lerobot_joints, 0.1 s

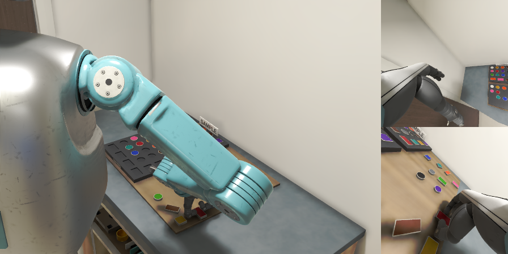R joints -28 55 -20 124 -7 -76 103, 244 -396 9, -1 0 -100, 63 -77 0, 9, tips 17 28 106, 18 62 108, 6 43 74. L joints 117 1 -59 70 66 -113 61, 473 -8 598, 0 0 -100, -100 0 0, 96, tips 15 12 123, 21 -106 124, 4 -106 125. Torso joints 437. Base. Camera -668 -440 830, 86 7 -51, 10 -99 3
{"right_j1.pos": -28.4, "right_j2.pos": 55.2, "right_j3.pos": -20.3, "right_j4.pos": 124.2, "right_j5.pos": -7.4, "right_j6.pos": -76.2, "right_j7.pos": 103.3, "right_grip.pos": 10, "right_thumb_x.pos": 17.4, "right_thumb_y.pos": 28.4, "right_thumb_z.pos": 106.3, "right_index_x.pos": 17.9, "right_index_y.pos": 61.9, "right_index_z.pos": 107.6, "right_middle_x.pos": 6.2, "right_middle_y.pos": 43.4, "right_middle_z.pos": 73.5, "left_j1.pos": 116.8, "left_j2.pos": 1.0, "left_j3.pos": -59.2, "left_j4.pos": 70.1, "left_j5.pos": 65.8, "left_j6.pos": -112.9, "left_j7.pos": 60.5, "left_grip.pos": 100, "left_thumb_x.pos": 15.2, "left_thumb_y.pos": 12.0, "left_thumb_z.pos": 123.1, "left_index_x.pos": 21.2, "left_index_y.pos": -105.7, "left_index_z.pos": 124.2, "left_middle_x.pos": 4.1, "left_middle_y.pos": -106.2, "left_middle_z.pos": 125.3, "t1.pos": 437.4, "forward.pos": 0.0, "left.pos": 0.0, "turn_left.pos": 0.0}

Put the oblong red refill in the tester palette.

{"right_j1.pos": -28.4, "right_j2.pos": 55.2, "right_j3.pos": -20.4, "right_j4.pos": 124.1, "right_j5.pos": -7.4, "right_j6.pos": -76.2, "right_j7.pos": 103.3, "right_grip.pos": 0, "right_thumb_x.pos": 17.4, "right_thumb_y.pos": 34.4, "right_thumb_z.pos": 104.3, "right_index_x.pos": 18.9, "right_index_y.pos": 55.8, "right_index_z.pos": 105.6, "right_middle_x.pos": 6.2, "right_middle_y.pos": 43.5, "right_middle_z.pos": 70.7, "left_j1.pos": 116.8, "left_j2.pos": 1.0, "left_j3.pos": -59.2, "left_j4.pos": 70.1, "left_j5.pos": 65.8, "left_j6.pos": -113.0, "left_j7.pos": 60.5, "left_grip.pos": 100, "left_thumb_x.pos": 15.2, "left_thumb_y.pos": 12.0, "left_thumb_z.pos": 123.1, "left_index_x.pos": 21.2, "left_index_y.pos": -105.7, "left_index_z.pos": 124.2, "left_middle_x.pos": 4.1, "left_middle_y.pos": -106.2, "left_middle_z.pos": 125.3, "t1.pos": 437.4, "forward.pos": 0.0, "left.pos": 0.0, "turn_left.pos": 0.0}
